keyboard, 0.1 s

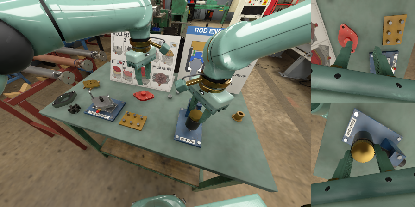R 144 287 218, 0 100 0, -40 0 92, 45. L -49 253 377, 0 100 0, -58 0 -81, 43. Base. Camera 424, 0 73 68, 100 0 0

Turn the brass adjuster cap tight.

R> z11
